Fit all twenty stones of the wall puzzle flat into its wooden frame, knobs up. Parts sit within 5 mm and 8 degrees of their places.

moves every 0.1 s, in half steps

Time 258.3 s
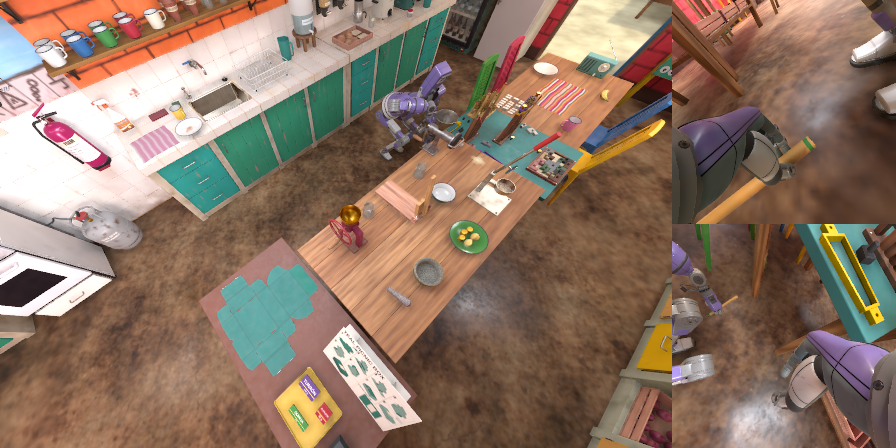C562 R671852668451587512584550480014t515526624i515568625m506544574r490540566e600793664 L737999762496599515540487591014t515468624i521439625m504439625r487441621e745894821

L538426481524450509500
L541428481522448515500
L543430483519448521500
L546428483515448525500
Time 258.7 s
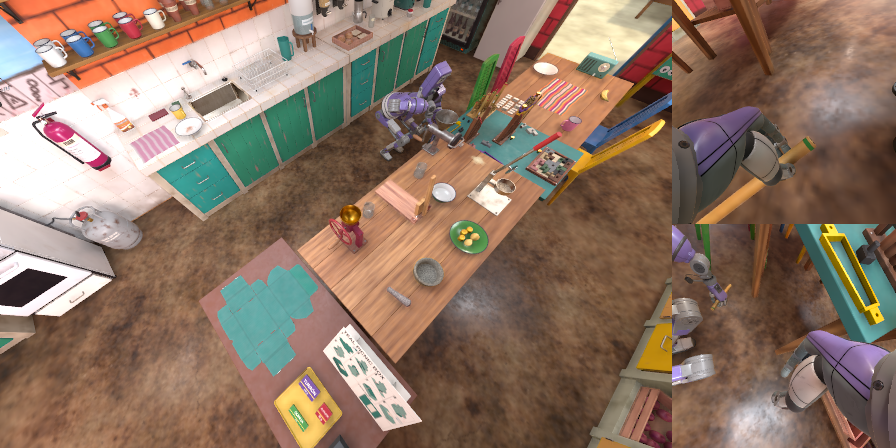C562 R671852668451587512584550480014t515526624i515568625m506544574r490540566e600793664 L745986759478594526507475597014t515468624i521439625m504439625r487441621e749887825

L543432483508450530500
L546434483502448532500
L545438488495448534500
L546440489489448534500
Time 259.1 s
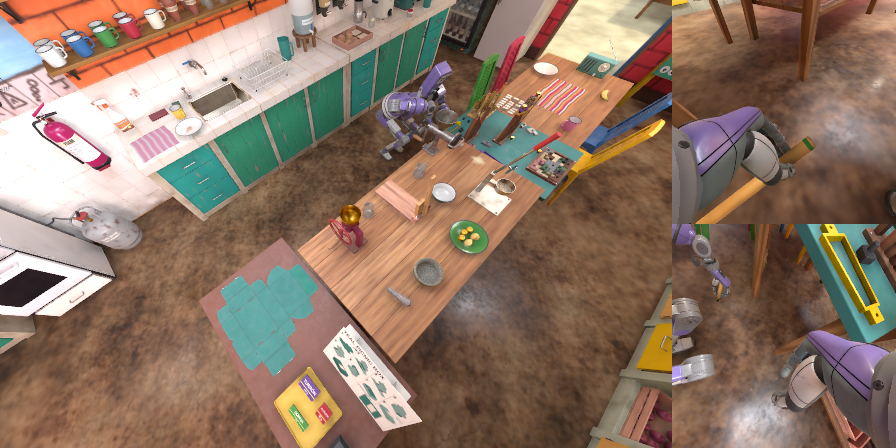C562 R671852668451587512584550480014t515526624i515568625m506544574r490540566e600793664 L752973756453587517481471594014t515468624i521439625m504439625r487441621e754880827

L545442490484452534500
L542446491478452534500
L539450491473454535500
L537452493470456535500
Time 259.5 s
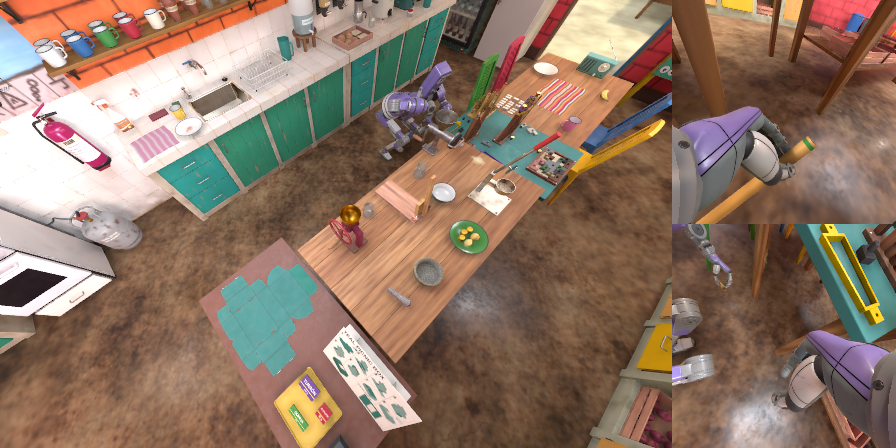C562 R671852668451587512584550480014t515526624i515568625m506544574r490540566e600793664 L762959752431569480453477585014t515468624i521439625m504439625r487441621e750878831

L535456495465460531500
L534458494462460528500
L532458492461462526500
L532458489460462525500
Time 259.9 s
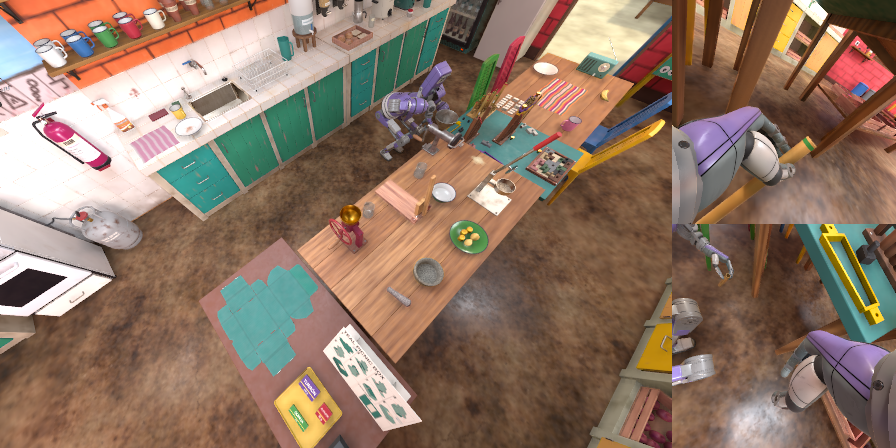C562 R671852668451587512584550480014t515526624i515568625m506544574r490540566e600793664 L770948749430544444433486573014t515468624i521439625m504439625r487441621e738887832

L532458489459462522500
L529460489459466519500
L527464489461470515500
L525468491465474511500e452548463
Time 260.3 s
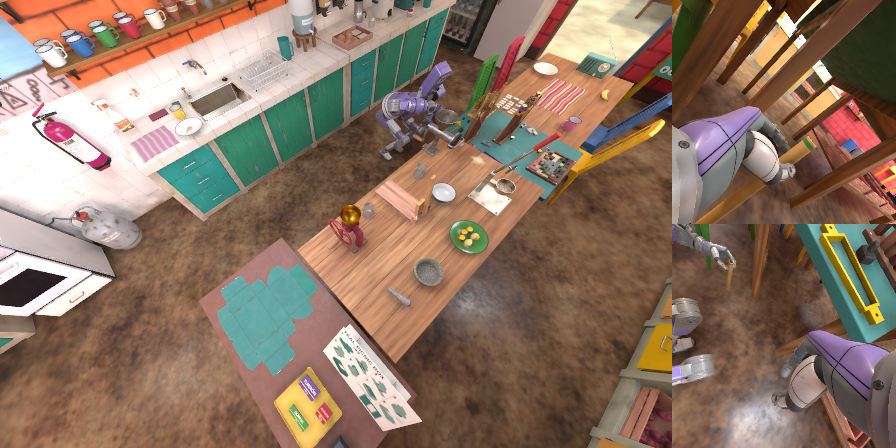C562 R671852668451587512584550480014t515526624i515568625m506544574r490540566e600793664 L777938746443515419418495557014t515468624i521439625m504439625r487441621e727896827

L518476493473480508500e460540464
L511484494480486506500e471530470
L506492497e484516482
hold
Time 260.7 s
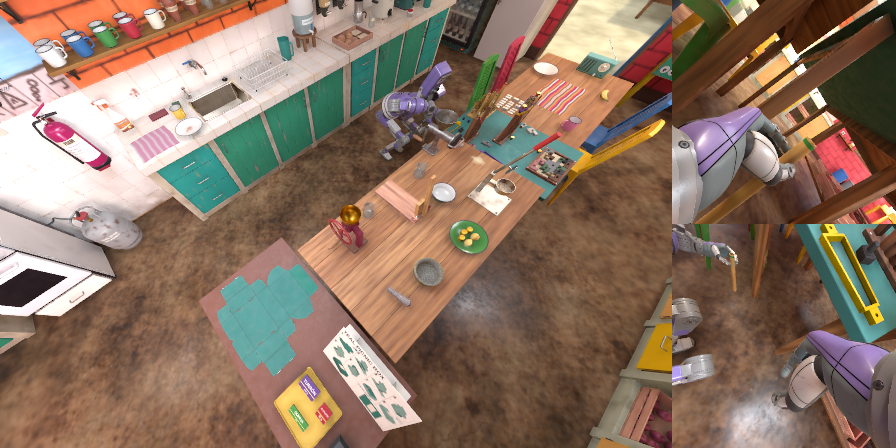C562 R671852668451587512584550480014t515526624i515568625m506544574r490540566e600793664 L780934745452500412412500548014t515468624i521439625m504439625r487441621e721902821

L500500500500500500500
hold
hold
R500496500 L500496500
R500488500e500488506 L500488500e488500492
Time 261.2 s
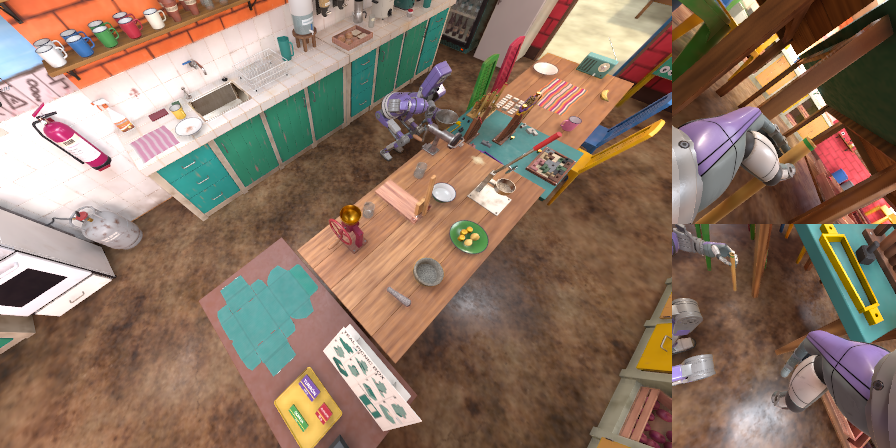C562 R671852668451587512584550480014t515526624i515568625m506544574r490540566e600793664 L780933745452500412412500548014t515468624i521439625m504439625r487441621e721903821

R499476501e499478507 L500478500e484496488
R499466501e499468507 L500466500e484488488
R500456500e500462508 L500456500e487478493
R500446500e499456513 L500446500e487472496
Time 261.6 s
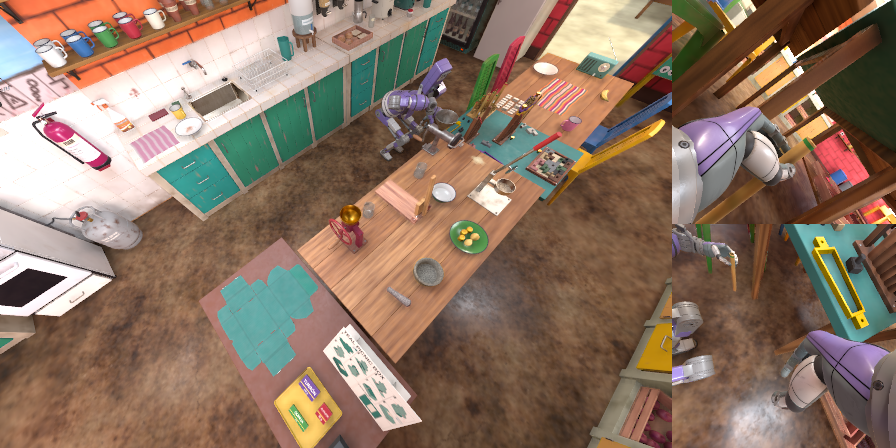C562 R671844668451587512584550480014t515526624i515568625m506544574r490540566e599787666 L780925745452500412412500548014t515468624i521439625m504439625r487441621e718900819

R500440503e499452513 L500440500e487468499
R499448501499500499500e497454511 L500446500499500499500e491468497
R500454500e499454510 L500454500e494466497
R500458500e500454508 L499456499e496466496
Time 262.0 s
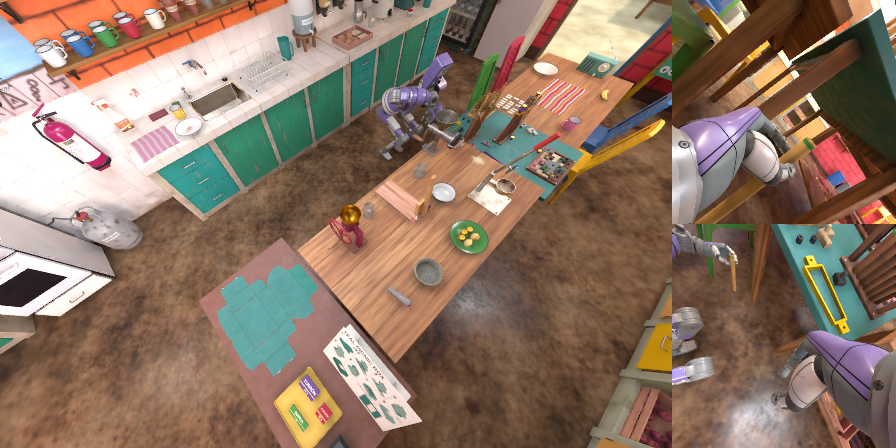C562 R671834668452587512584549479014t515526624i515568625m506544574r490540566e599777668 L780915745452500412412501548014t515468624i521439625m504439625r487441621e715893819

R500460500e502452507 L500458500e497464494
R499458501e500450508 L500456500e497462494
R499456501e500450508 L500456500e498460496
R500454500e500450508 L501454499e498460496
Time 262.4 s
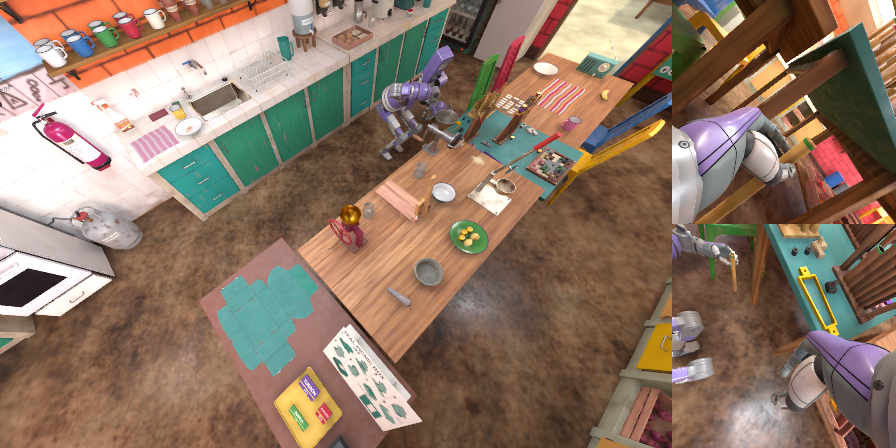C562 R671823668452587512584550480014t515526624i515568625m506544574r490540566e599767670 L780904745452499412412501548014t515468624i521439625m504439625r487441621e715885818

R501456499e500448508 L501456499e498460496
R500458500e502450507 L500458500e498460496
R500456500e502450507 L500458500e498460496
R500460500e502452507 L500460500t498481493i500510497m500507497r501503499e500460494
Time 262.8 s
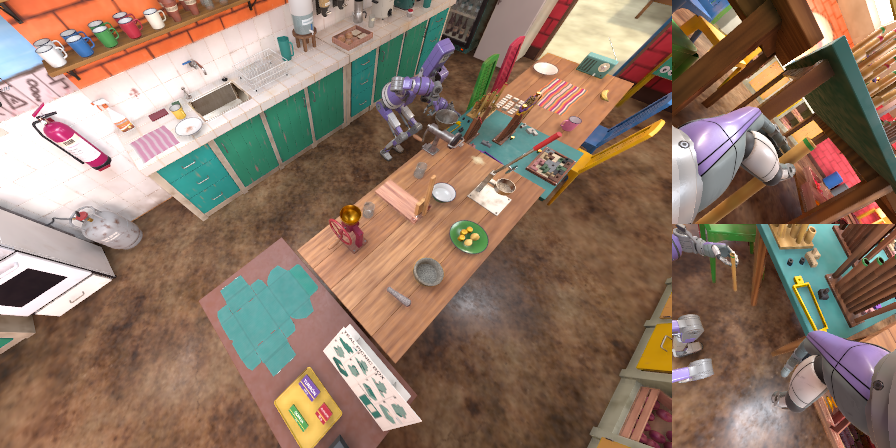C562 R671814668452587512584550480014t515526624i515568625m506544574r490540566e599756672 L780895745452500412412501548014t515468624i521439625m504439625r487441621e714877817

R501460499e502450507 L500460500e500460494
R500462500e503454506 L500462500e500460494
R500458500e502452507 L500460500e500460494
R500458500e503452506 L500458500e498460496
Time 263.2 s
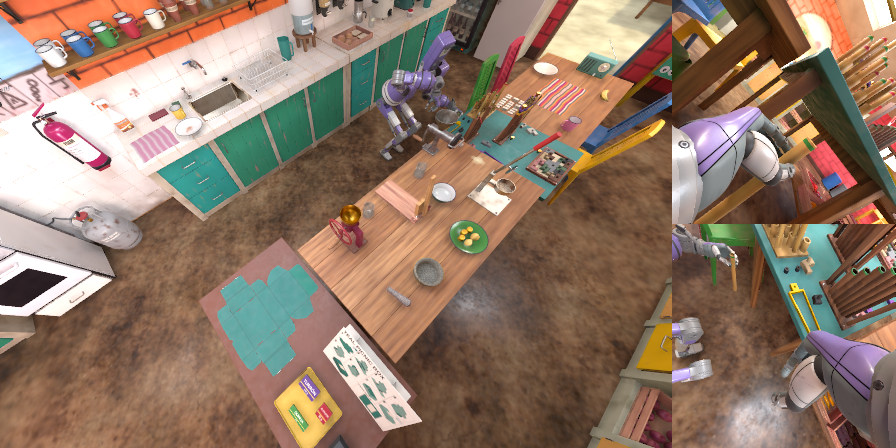C562 R671805668452587512584550479014t515526624i515568625m506544574r490540566e600745673 L780887745452499412412501548014t515468624i521439625m504439625r488441621e714868816

R501460499e502454504 L500458500e498460496
R501462499e503456503 L500460500e498460493
R501462499e503454503 L500462500e498460493
R501468499e503458503 L500470500e500462492
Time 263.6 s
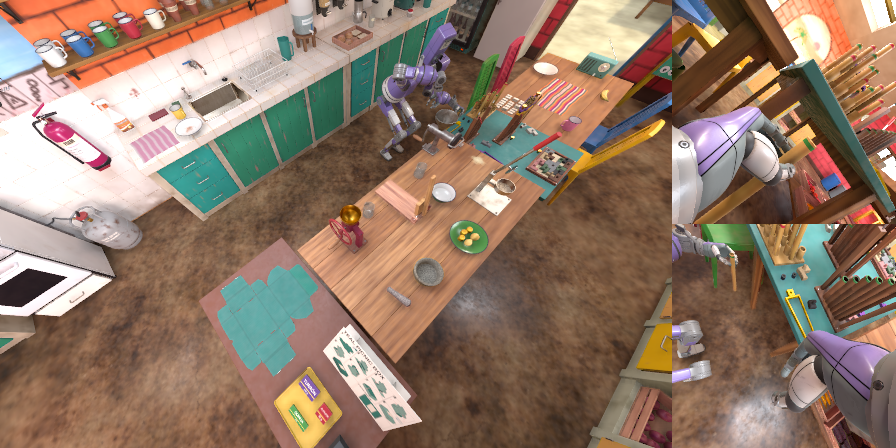C562 R671798668452587512584550480014t515526624i515568625m506544574r490540566e600736674 L780879745452499412412501548014t515468624i521439625m504439625r488441621e714859814

R500476500e503466500 L500478500e501468490
R500488500e501482499 L500488500501500501500e500482492
R501496499501500501500
hold
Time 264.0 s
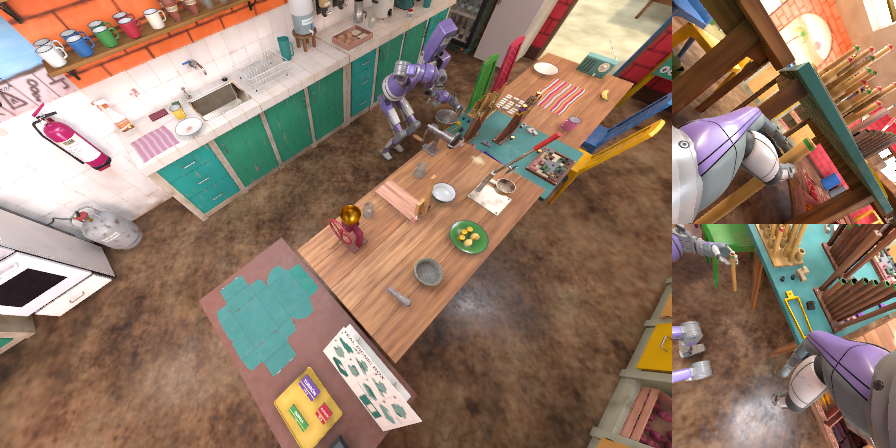C562 R671795668451586512584550480014t515526624i515568625m506544574r490540566e601731674 L780876745452500412412500548014t515468624i521439625m504439625r488441621e714855813

R500498500 L500498500
hold
hold
R496484513497494489500 L503478503
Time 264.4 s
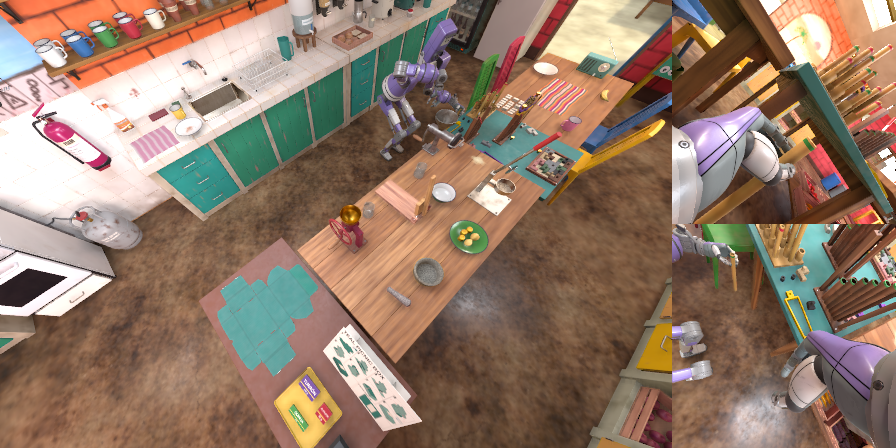C562 R671795668451586512584550480014t515526624i515568625m506544574r490540566e601731674 L780876745452500412412500548014t515468624i521439625m504439625r488441621e714855813

R492468528494486478500 L504456507r501502500
R487448546493476463500 L507426513500500497500
R484436557493468455500 L512408514499498499500
R484434557496468452500 L513394515499498499500
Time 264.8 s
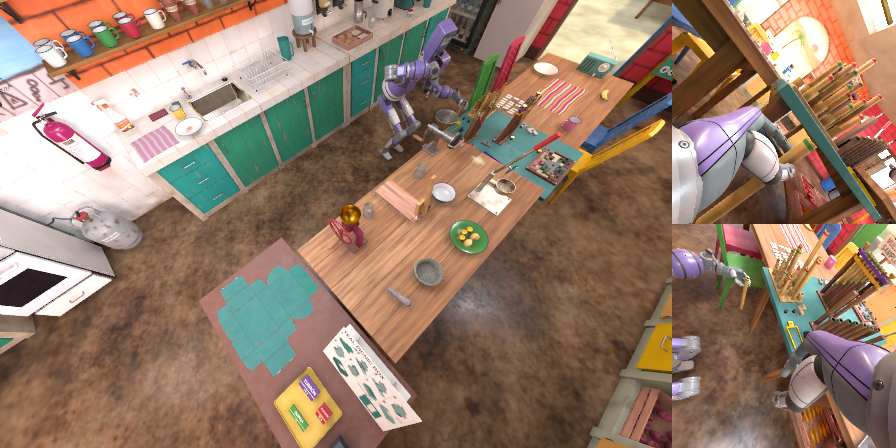C562 R669784677477597501597523496014t515526624i515568625m506544574r490540566e586738677 L782860747453500412412501547014t515468624i521439625m504439625r488440622e713853818

R486440553499470455500 L515386517499498499500
R490454540502476466500 L515386517498498496500
R492468528502484477500 L515386517
R496484516503492489500 L515384517
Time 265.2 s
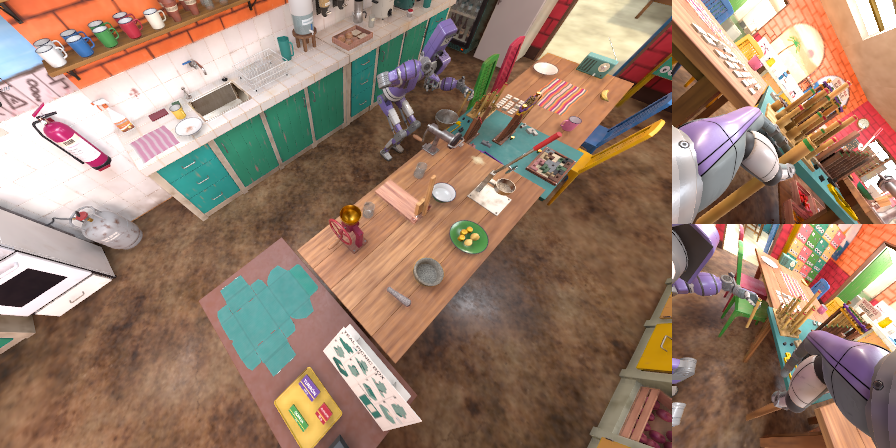C562 R668775685500600499599500511014t515526624i515568625m506544574r490540566e575750678 L785835751454501411411503546014t515468624i521439625m504439625r488440622e715848827

R499494504 L513384518499498499500
L513384518
R500500500500500500500 L513388515497498497500t500481494r500504499
L515386517
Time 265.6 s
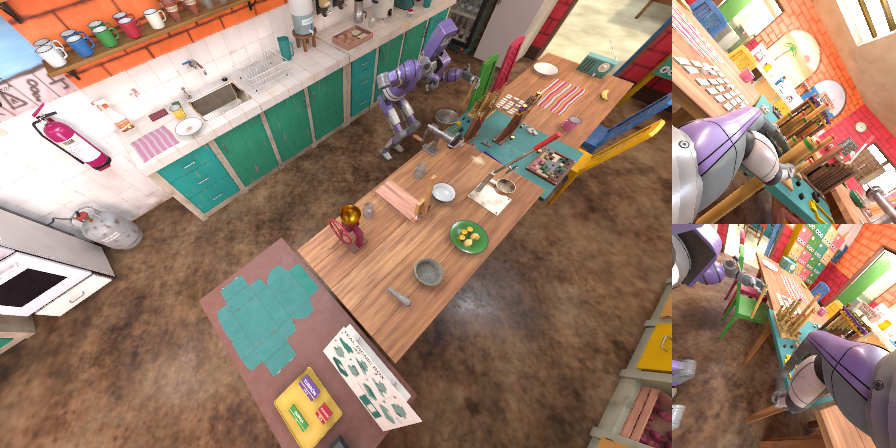C562 R668775685500600500599500511014t515526624i515568625m506544574r490540566e574751677 L788811755455501411411505545014t515468624i521439625m504439625r488441622e723841834

L516388515500498497500
L527388509500498497500
L541398498
L563418480499500499500
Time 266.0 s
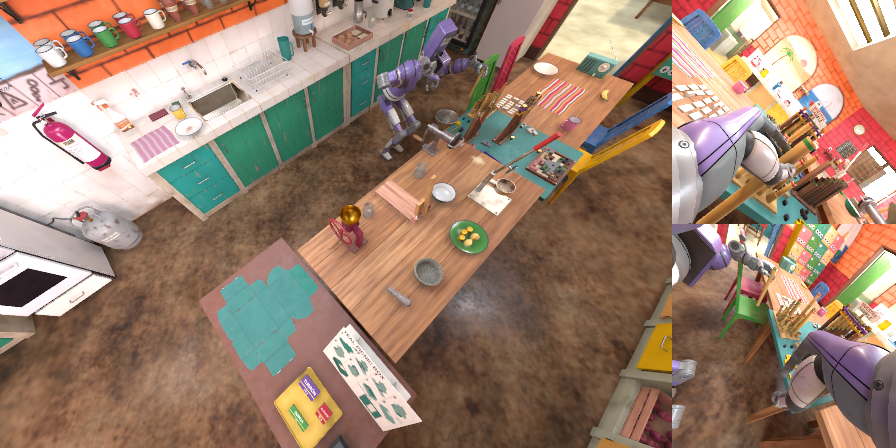C562 R668775685500600500599500511014t515526624i515568625m506544574r490540566e574751677 L793791756456502410411506544014t515469624i521439625m504439625r488441622e735831838

L584444464
L598472450499498499500e586444471
L599496443e577448463
L591508446
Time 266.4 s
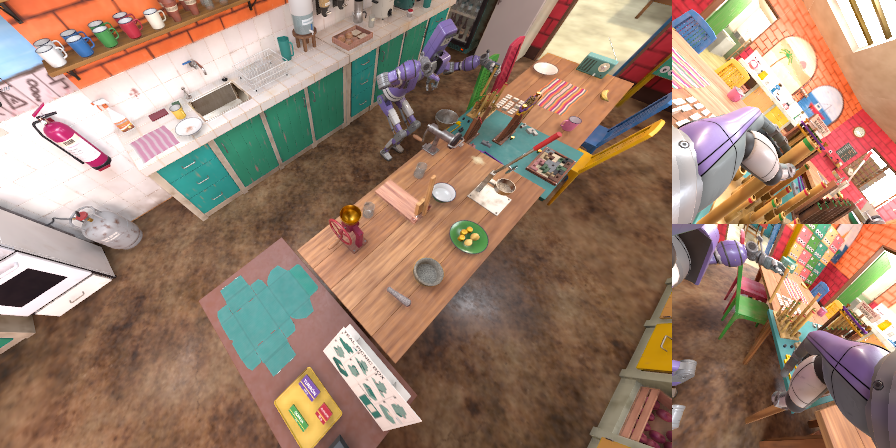C562 R668775685500600500599500511014t515526624i515568625m506544574r490540566e574751677 L815783746455502411411507545014t515469624i521439625m504439625r488441622e754820832

L575512453
L559512462
L542510474
L522508485
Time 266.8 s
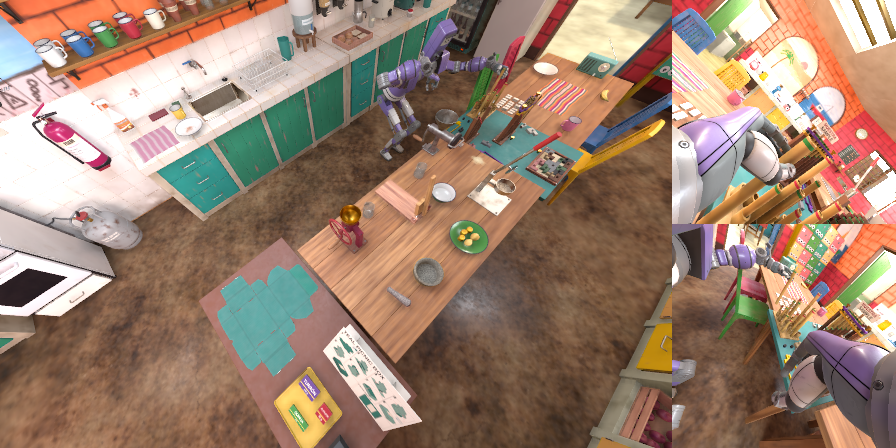C562 R668775685500600500599500511014t515526624i515568625m506544574r490540566e574751677 L825785739456502410411507544014t515469624i521439625m504439625r488441622e763814824

hold
hold
hold
L504500493
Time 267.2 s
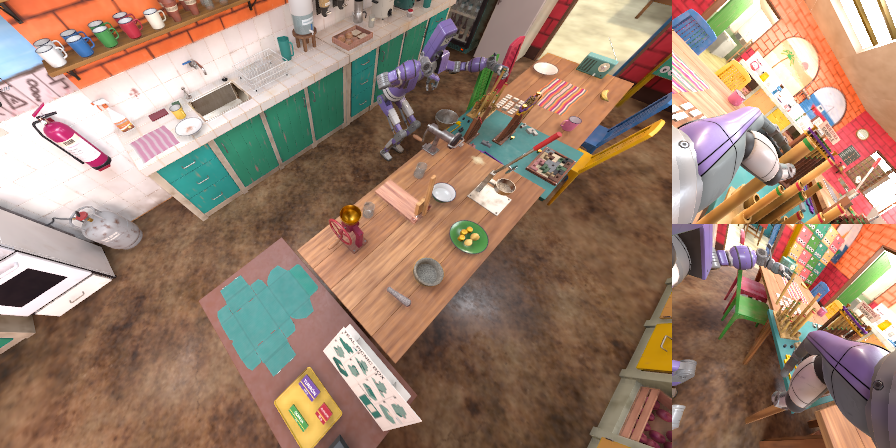C562 R668775685500600500599500511014t515526624i515568625m506544574r490540566e574751677 L826785739456502410410507544014t515469624i521439625m504439625r488441622e763814824

L508500486
L512502476501500499500
L515504467
L516504460
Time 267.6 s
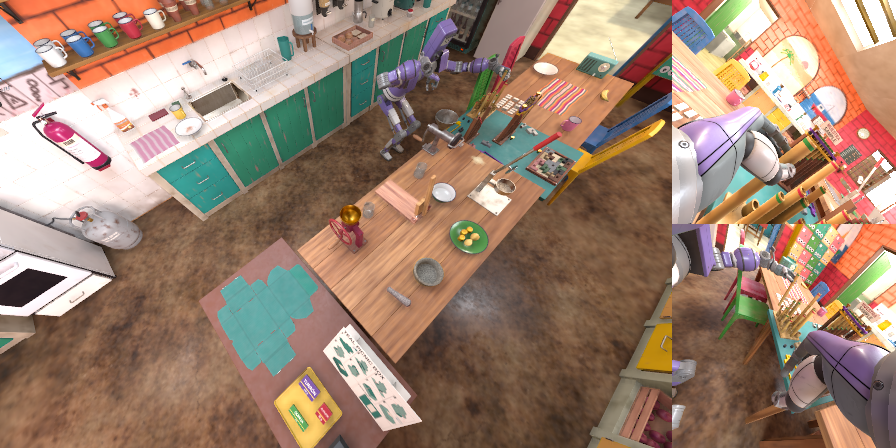C562 R668775685500600500599500511014t515526624i515568625m506544574r490540566e574751677 L829786733456503410411507544014t515469624i521439625m504439625r488441622e766813820

L515506456
L506508453503498500500
L496510455
L485512458e504502490
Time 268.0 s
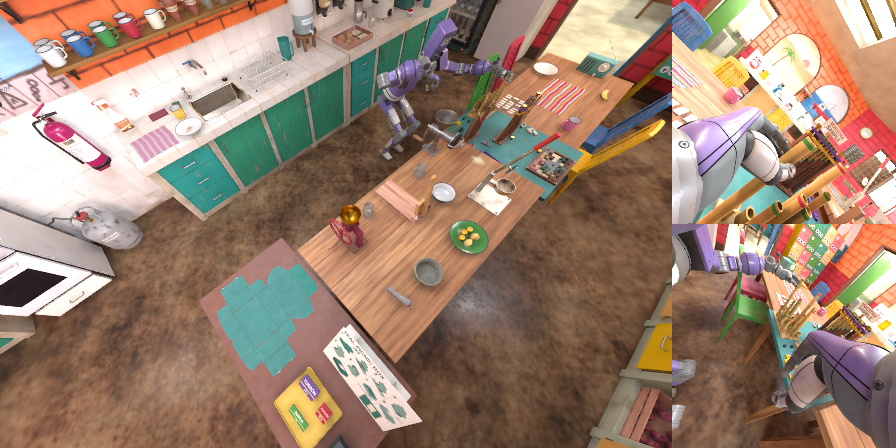C562 R668775685500600500599500511014t515526624i515568625m506544574r490540566e574751677 L830788723456504410410506544014t515469624i521439625m504439625r488441622e768813814

L481514462
L479512467
L480510472
L485508481
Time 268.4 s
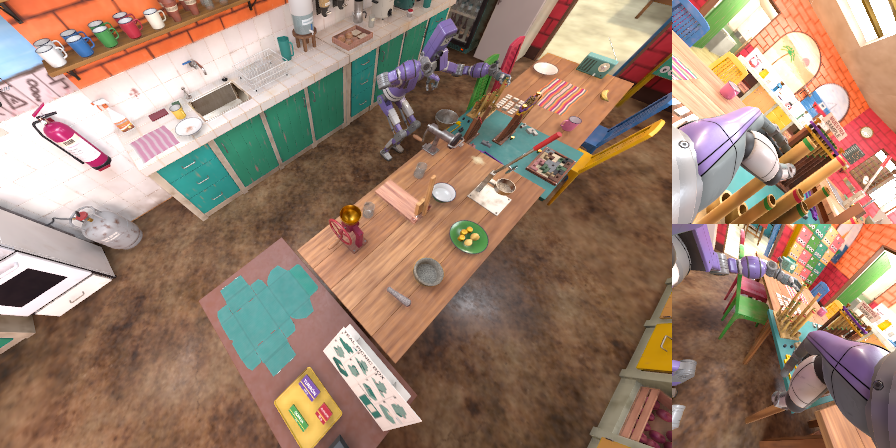C562 R668775685500600500599500511014t515526624i515568625m506544574r490540566e574751677 L826790716456504410410506544014t515469624i521439625m504439625r488441622e768814813

L490506488
L496502493
hold
hold
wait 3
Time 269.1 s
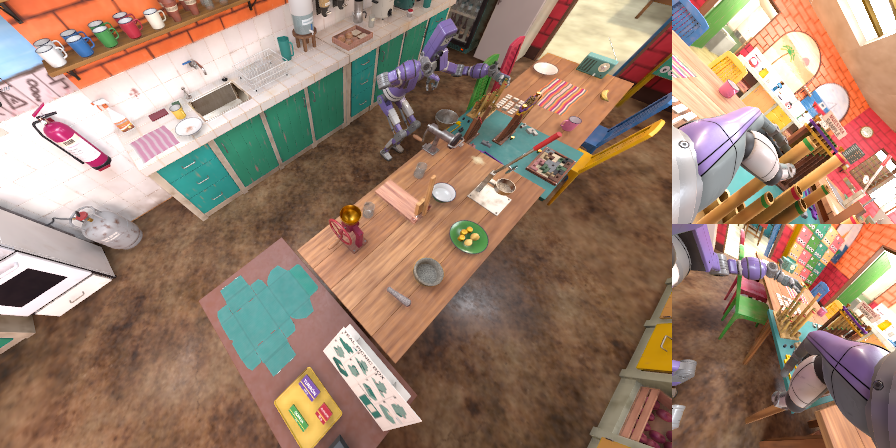C562 R668775685500600500599500511014t515526624i515568625m506544574r490540566e574751677 L825791715457504410410507544014t515469624i521439625m504439625r488441622e768815813

L497502503
hold
L497502503
L499502501
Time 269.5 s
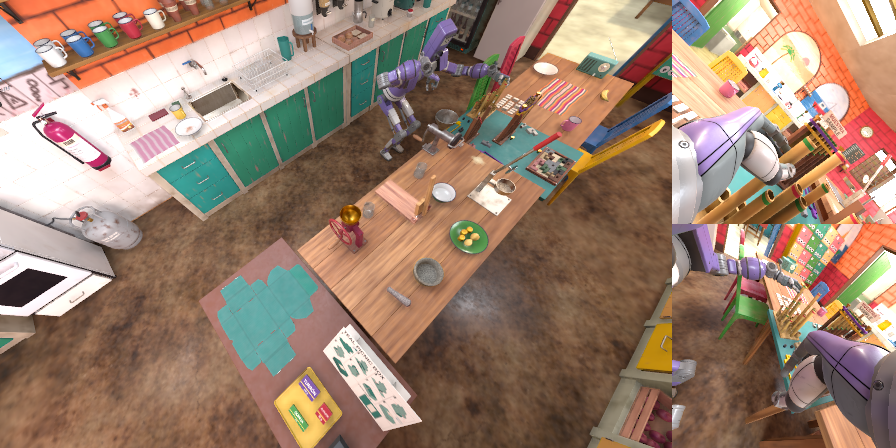C562 R668775685500600500599500511014t515526624i515568625m506544574r490540566e574751677 L824791716457504410410506544014t515469624i521439625m504439625r488441622e768815813

L500504500t501481493r500504498
hold
L500502500
L500502500
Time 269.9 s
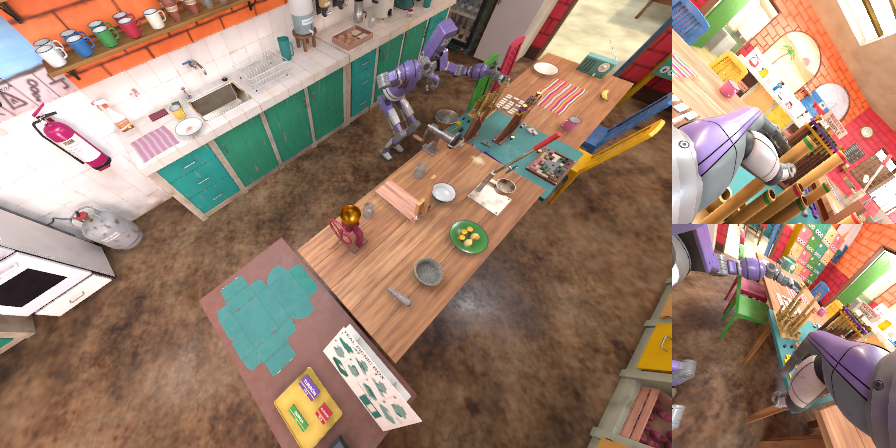C562 R668775685500600500599500511014t515526624i515568625m506544574r490540566e574751677 L825792716457504410410506544014t516468624i521438625m504440625r488442621e767815813

hold
L500502500
L500502500
L500504500
hold
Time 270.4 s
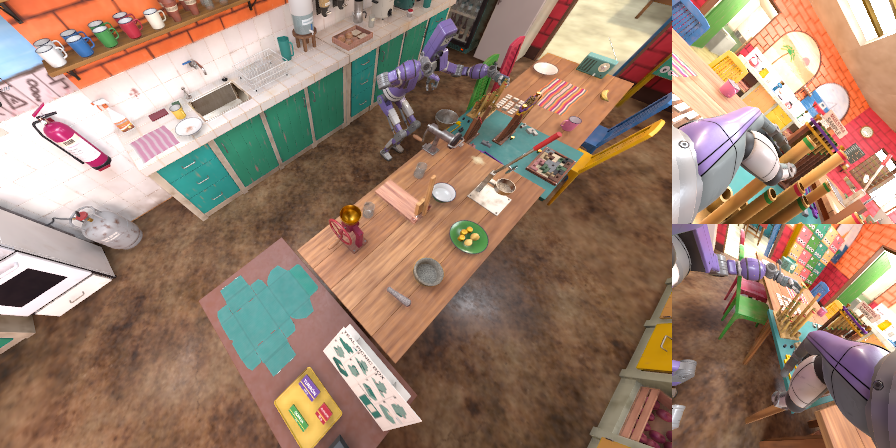C562 R668775685500600500599500511014t515526624i515568625m506544574r490540566e574751677 L825792716457504410410507544014t516468624i521438625m504440625r488442621e767816813

L500504500
Lt498481493r501502499
L500500500
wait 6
L499500501499502499500
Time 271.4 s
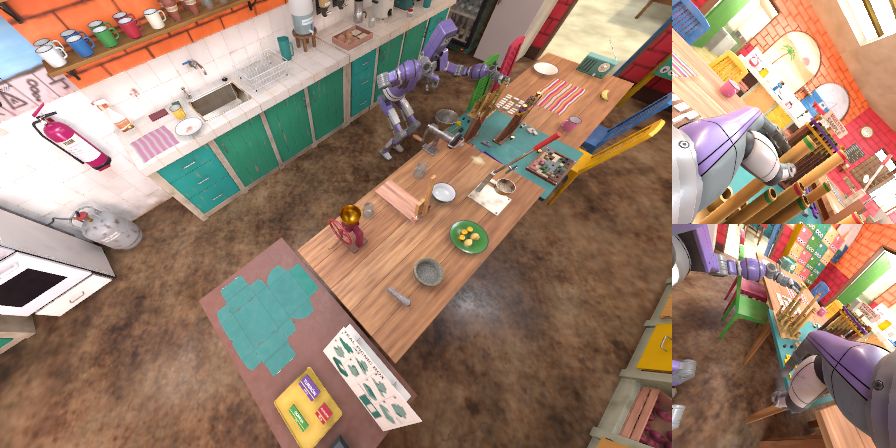C562 R668775685500600500599500511014t515526624i515568625m506544574r490540566e574751677 L824792716456504410410507544014t516468624i521438625m504440625r488442621e767816813

L497500503497502497500
L497500506497500497500
L497500506497500497500
L497500506
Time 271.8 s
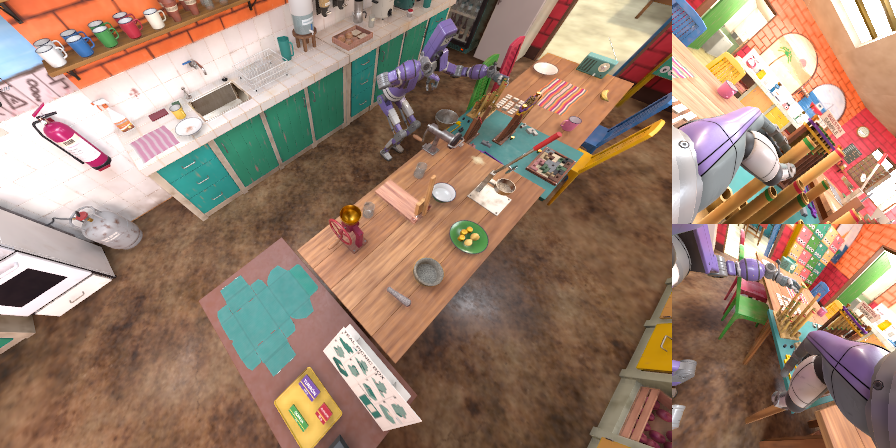C562 R668775685500600500599500511014t515526624i515568625m506544574r490540566e574751677 L824792717456503410411509544014t516468624i521438625m504440625r488442621e767817813

L497502503499500499500
L497500503499500499500
hold
Lr500501500
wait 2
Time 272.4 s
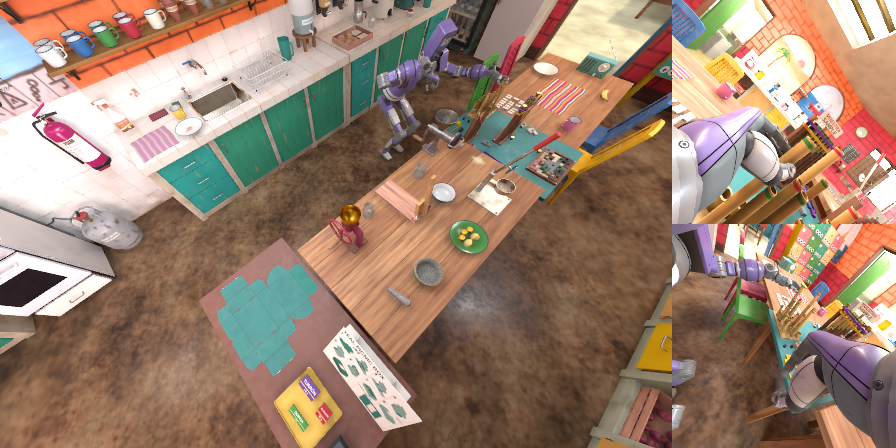C562 R668775685500600500599500511014t515526624i515568625m506544574r490540566e574751677 L823792717456503410411510544014t516468624i521438625m504440625r488441622e766818813

hold
Lr500503499
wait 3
Lt498486496i499508498m500505498r500502499
L501502501t499495499i500503499m500502499r500501500
Lt500501500i500499500m500499500r500499500
hold
Lt500499500
Lt500499500r500499500
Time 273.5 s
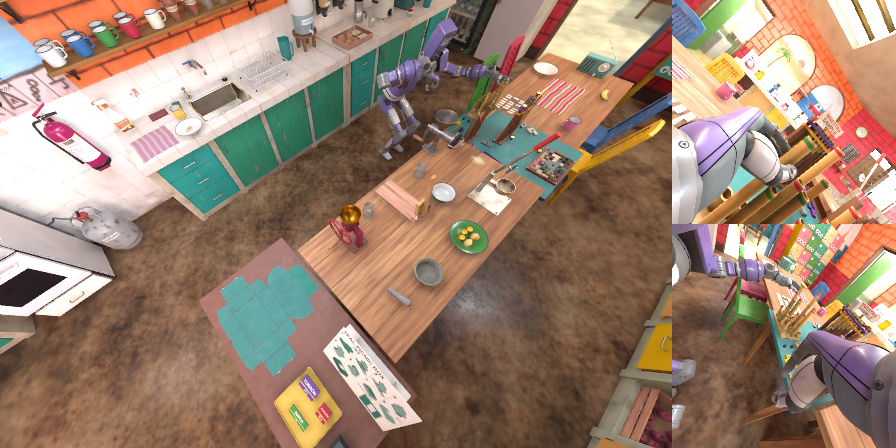C562 R668775685500600500599500511014t515526624i515568625m506544574r490540566e574751677 L823792717456503410411510544018t516471624i521437625m504438625r488440622e766818813

Lt500501500i500499500m500499500r500498500
Lm500498500
Lt499502499i500498500m500498500r500498500
Lt500502500i500497500m500497500r500497500
Lt499502500m500496500r500494500
hold
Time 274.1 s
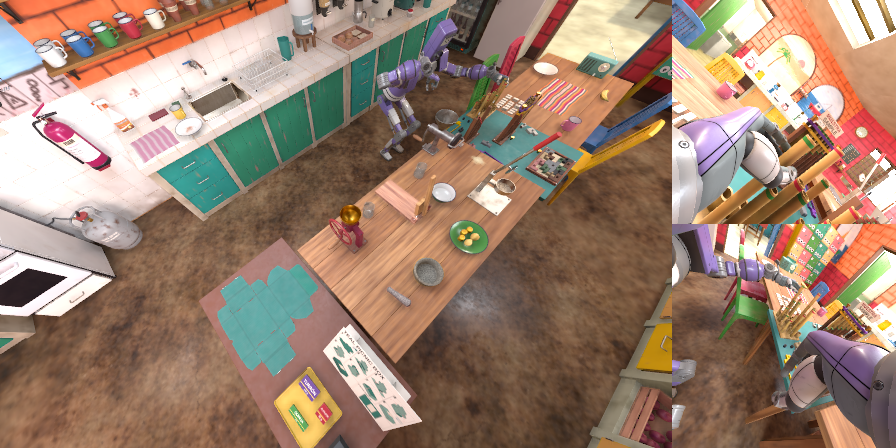C562 R668775685500600500599500511014t515526624i515568625m506544574r490540566e574751677 L823792717456503410411510544024t516473624i521433625m504434625r488435622e766818813

Lr500496500
hold
hold
Lt500506500i500494500m500495500r500494500
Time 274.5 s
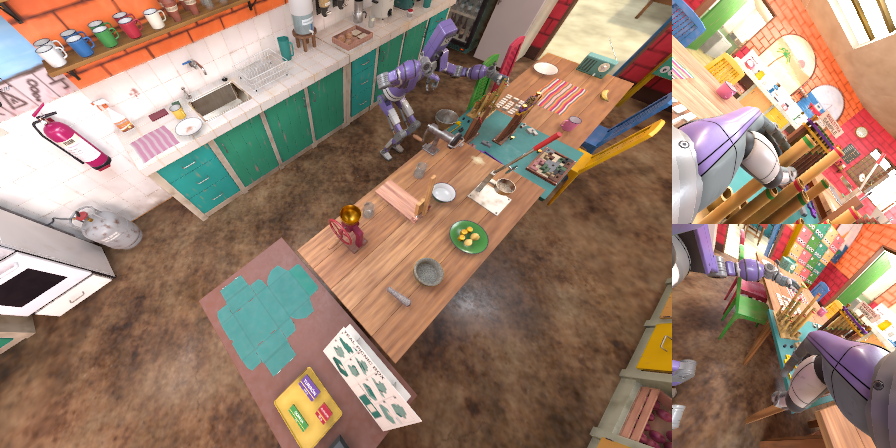C562 R668775685500600500599500511014t515526624i515568625m506544574r490540566e574751677 L823792717456503410411510544025t515473624i521433625m504433625r488432622e766818813

Lt500507500i500493500m500493500r500493500
hold
hold
hold
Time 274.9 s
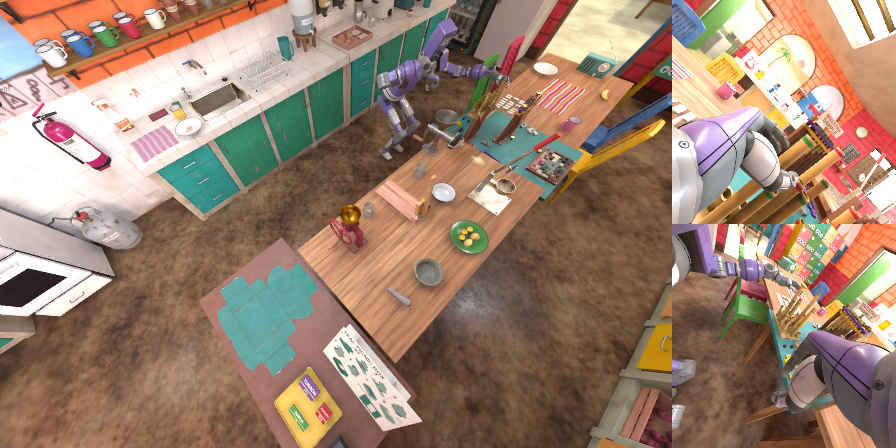C562 R668775685500600500599500511014t515526624i515568625m506544574r490540566e574751677 L823792717456503410411510544039t515480624i522426625m504426625r488425622e766818813

hold
hold
hold
L504500510
L512500525
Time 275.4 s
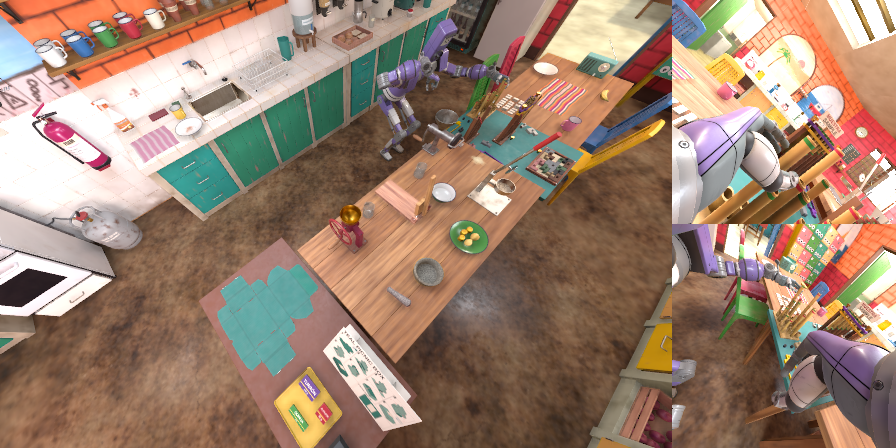C562 R668775685500600500599500511014t515526624i515568625m506544574r490540566e574751677 L824792718456503410411510544039t515480624i522426625m504426625r488425622e766818814

L518500548
L516498573
L492498584
L454496583
